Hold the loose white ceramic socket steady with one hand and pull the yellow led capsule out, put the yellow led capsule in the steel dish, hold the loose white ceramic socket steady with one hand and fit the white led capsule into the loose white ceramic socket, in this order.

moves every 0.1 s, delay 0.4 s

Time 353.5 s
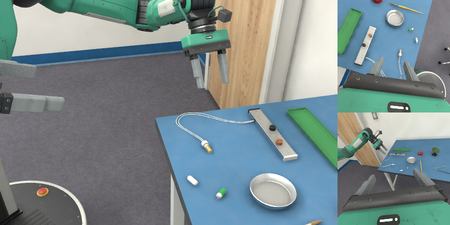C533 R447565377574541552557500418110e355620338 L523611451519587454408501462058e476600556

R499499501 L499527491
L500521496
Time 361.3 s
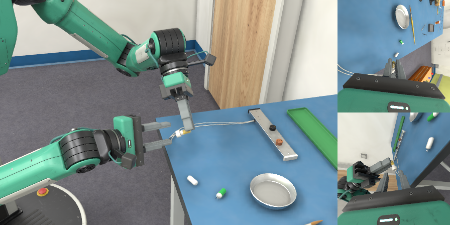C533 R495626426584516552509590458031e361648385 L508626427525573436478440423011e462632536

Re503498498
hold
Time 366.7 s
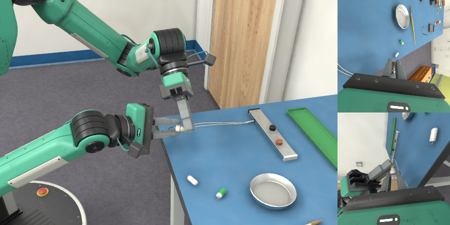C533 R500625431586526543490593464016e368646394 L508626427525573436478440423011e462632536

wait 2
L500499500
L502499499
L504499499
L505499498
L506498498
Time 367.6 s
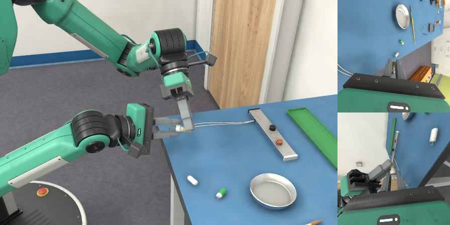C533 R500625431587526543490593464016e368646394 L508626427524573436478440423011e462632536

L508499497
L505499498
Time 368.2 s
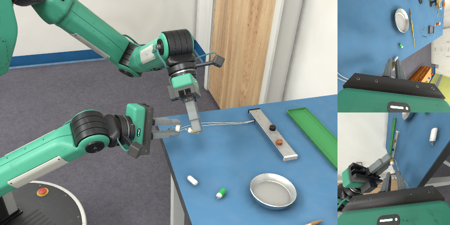C533 R500625431586526543490593464016e368646394 L513626426524573436478440423011e464632534

L507498497501500499500
L516497492502502498500
L523500484506505496500
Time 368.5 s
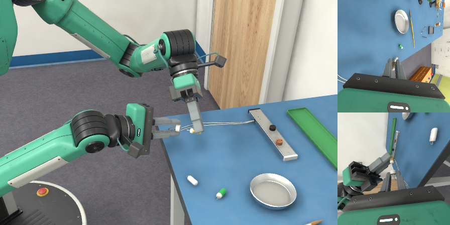C533 R500625431586526543490593464016e368646394 L514626425525573436478440423011e464632533

L526504478511508494500
L527505475513509493500
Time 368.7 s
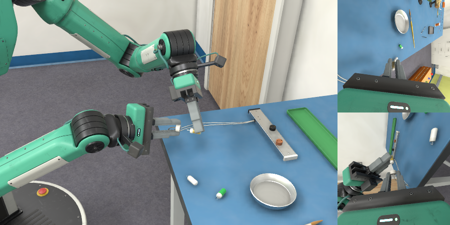C533 R500625431586526543490593464016e368646394 L514626425525573436478440423011e464632533

L528505474513509493500
L527505475513509493500
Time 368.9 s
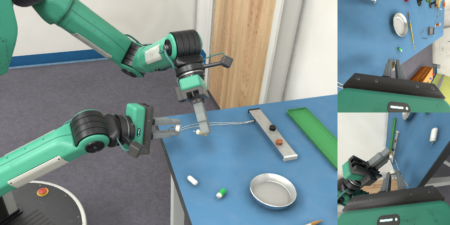C533 R500625432587526543490593464016e368646394 L519626423525574437475442422011e467630531

L527504475513510492500
L528504475514510492500
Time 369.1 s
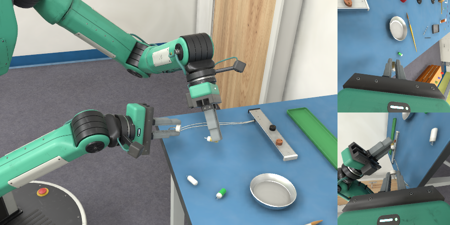C533 R500626431587526543490593464016e368646394 L525627417524578443467451419011e472627524

L529505474514509492500e513480457
L528505475513509493500e510480457
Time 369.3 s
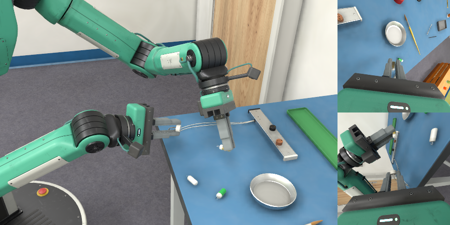C533 R500625431587526543490593464016e368646394 L532629411525582449459461417011e477623516

L526506475512509493500
L522511480510507494500
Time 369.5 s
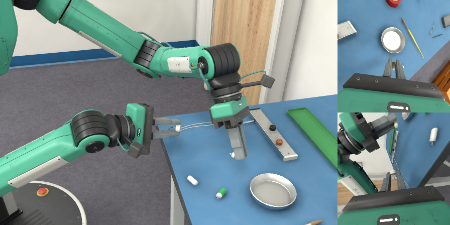C533 R500625432587526543490593464016e368646394 L538630406526586456451472417011e481618508

L516517486507505495500
L507520493504503497500
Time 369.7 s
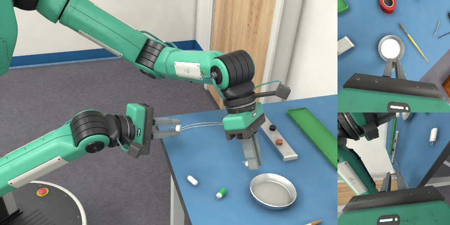C533 R500625431587526543490593464016e368646394 L545631400528589463444484419011e484614499

L501519498
L498516500
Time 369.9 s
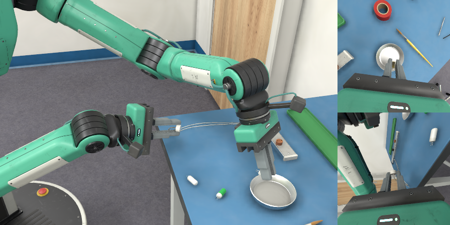C533 R500625431587526543490593464016e368646394 L551633395530590469438494422011e486609490

L498510500
L498505500
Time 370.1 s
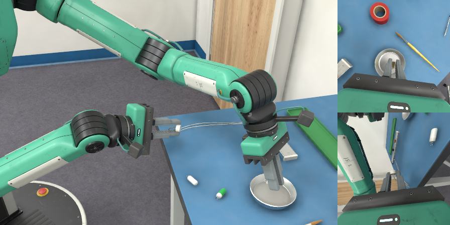C533 R500625431587526543490593464016e368646394 L554638392532591472435499424011e486606484

hold
hold
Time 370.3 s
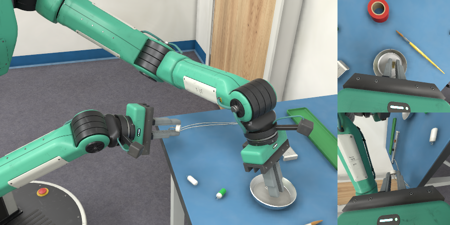C533 R500625432586526543490593464016e368646394 L554642392532591473435500424011e486607483

hold
L499499500500500500513
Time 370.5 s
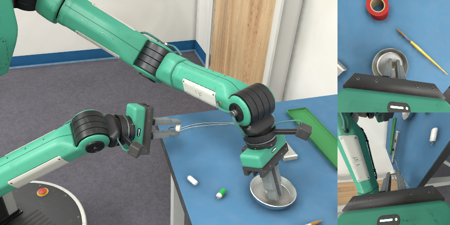C533 R500625432586526543490593464016e368646394 L554644392532591473435500424011e485608484

hold
hold
hold
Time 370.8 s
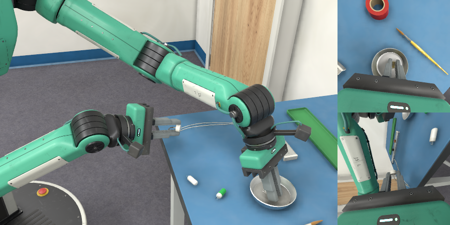C533 R500625431586526543490593464016e368646394 L554644392532591473435500424011e485609484

hold
hold
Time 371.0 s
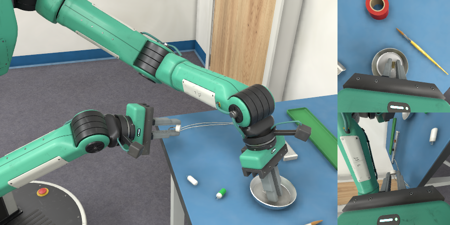C533 R500625431586526543490593464016e368646394 L554644392532591473435500424023e485609484

L498489500
L497480501500500500503
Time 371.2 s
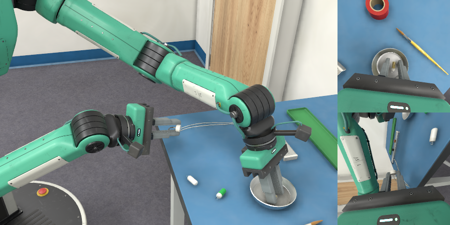C533 R500625431586526543490593464016e368646394 L554644392532591473435500424024e485609484

L494472502500501500500
L488469504501502500500
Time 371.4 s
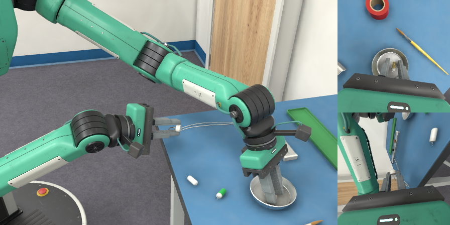C533 R500625431586526543490593464016e368646394 L554644392532591473435500424024e485609484

L473476508502503502500e501502509
L458489511503506503504
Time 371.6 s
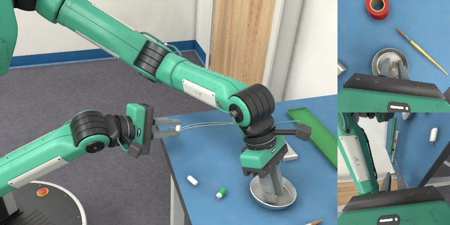C533 R500625431586526543490593464016e368646394 L554644392532591473435500424024e485608484

L450497512504508504500
L448500513505508504503
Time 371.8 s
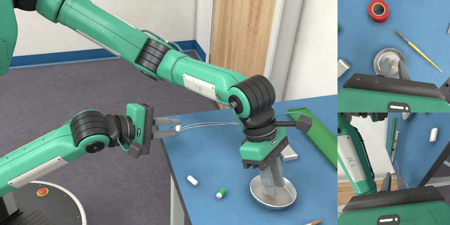C533 R500625431586526543490593464016e368646394 L553637392532591472435500424027e486606485

L447502513505508505500
L449502513505507505500
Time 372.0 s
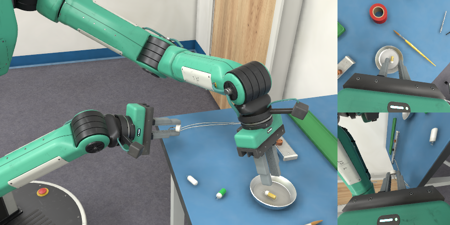C533 R500625431586526543490593464016e368647394 L548632394530591473433500426027e487607487

L452506511504507504500e492513509
L459510509504506504500
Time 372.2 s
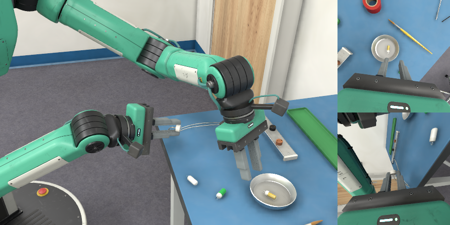C533 R500625431586526543490593464016e368647394 L537631397526593474429501430031e486609492

L476512505502504503500
L491512501
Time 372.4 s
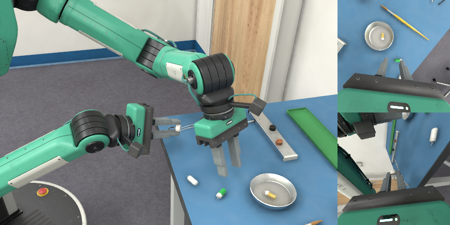C533 R500625431586526543490593464016e368647394 L526631400522594476425501434034e486612496

L498509500
hold
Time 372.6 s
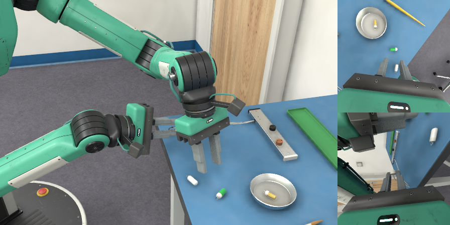C533 R500625431586526543490593464016e368646394 L516633403519596478421501438034e484614499

hold
hold
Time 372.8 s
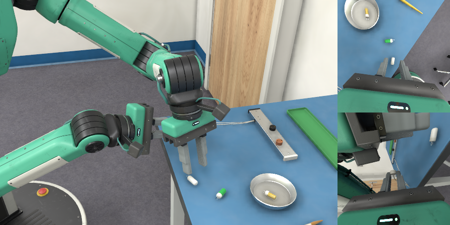C533 R500625431586526543490593464016e368646394 L510635404516596479419500441034e483616500

L500507499500498500495
L502516498500496500500
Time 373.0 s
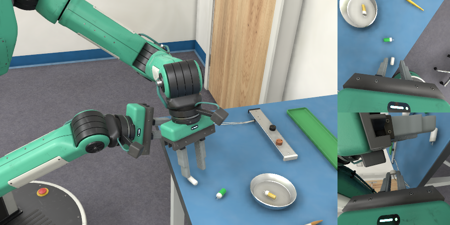C533 R500626431586526543490593464016e368646394 L510638404515597479419500441034e482617501

L502518498500497500496
L501514499
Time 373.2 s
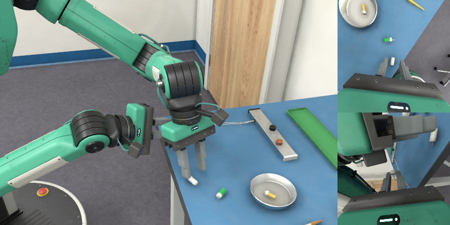C533 R500625431586526543490593464016e368646394 L510638404515597479419500441034e482617501

L499508500
hold
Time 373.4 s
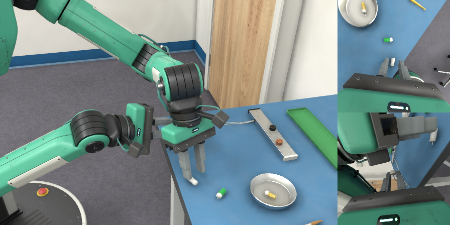C533 R500625431586526543490593464016e368646394 L510640404516597479420500439029e482618501

hold
L499498500500500500495
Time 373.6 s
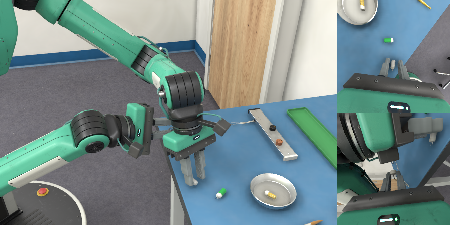C533 R500625431586526543490593464016e368646394 L511644403516597480421500438025e481619501

hold
L499499500500500500495
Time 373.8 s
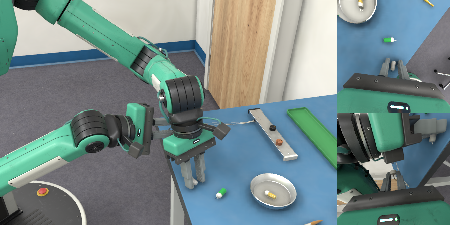C533 R500625431586526543490593464016e368646394 L511646403516597480421500438025e481620501

hold
L499499500500500499495
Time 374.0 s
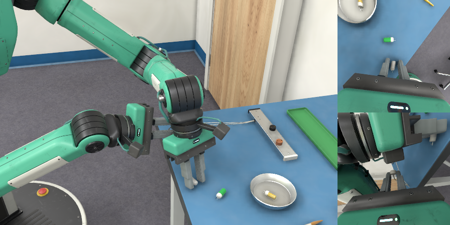C533 R500625431586526543490593464016e368646394 L511646403516597479421500438025e480620501

hold
L499499500500500500497
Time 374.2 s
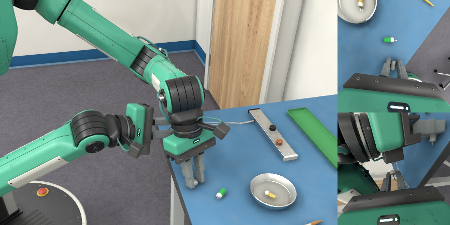C533 R500625431586526543490593464016e368646394 L511646403516597479421500438015e481620501

hold
hold
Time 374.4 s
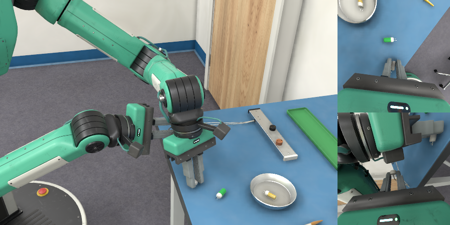C533 R500625431586526543490593464016e368646394 L511646403516597479421500438011e481620501

hold
L498490500
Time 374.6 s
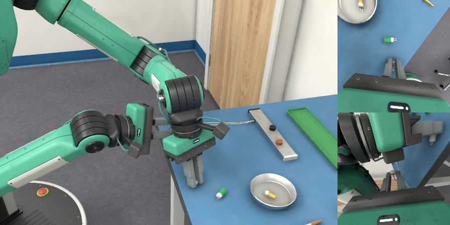C533 R500625431586526543490593464016e368646394 L511646403516596479421500438011e481620501

L499481500
L500475504499497501500
L502473509498492502500
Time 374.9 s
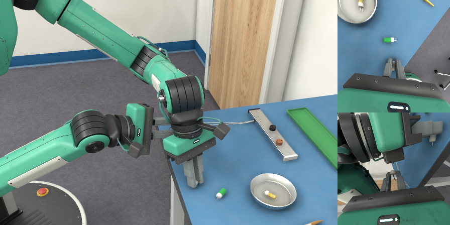C533 R500625431586526543490593464016e368646394 L511646404516597479421500438011e481620501

L503478514496488503500
L504485518495485503500
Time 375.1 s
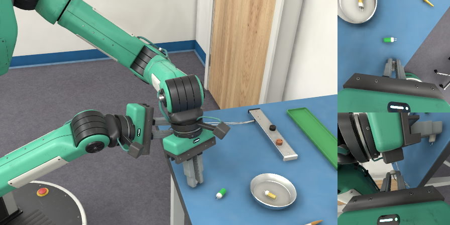C533 R500625431586526543490593464016e368646394 L511645403516597479421500438011e481619501

L505490519495484504500e496506512
L505490519495484504500
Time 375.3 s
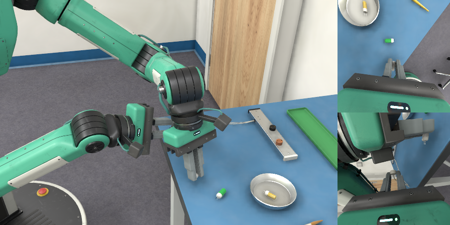C533 R500625431586526543490593464016e368646394 L511641404516597479422500438011e482617501

L505490519495484504500
L505490519495484504500e500497518
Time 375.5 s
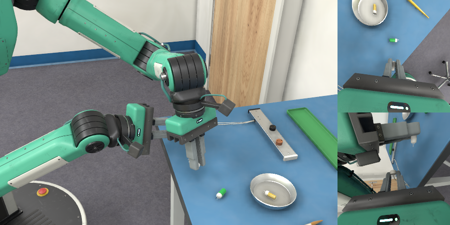C533 R500625431586526543490593464016e368646394 L512634407516596478429495430011e483617503

L504490519495484504500e503492521
L503491519495485504500e501495520
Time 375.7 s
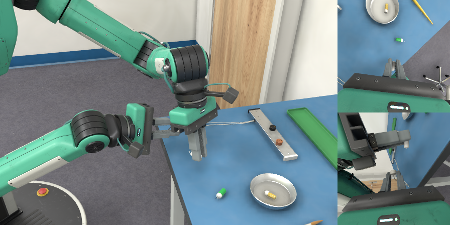C533 R500625432586526543490593464016e368646394 L513632410516596476436492424011e482618506

L496493516496488503500
L488494512498492502500
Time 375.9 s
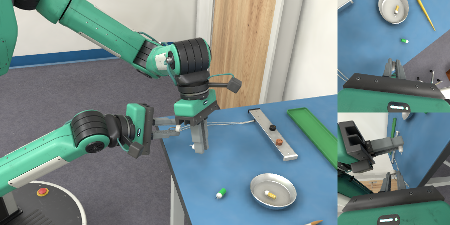C533 R500625431586526543490593464016e368646394 L515630416516595474449485415011e481619510

L486497508
L489498504500499500500
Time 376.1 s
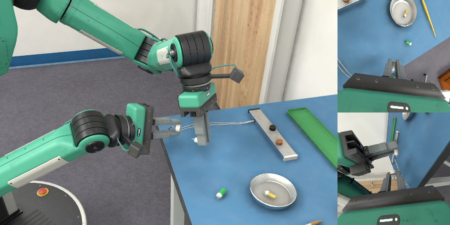C533 R500625431586526543490593464016e368646394 L516628420516595472460480410011e482617515

L493499501
L497499500
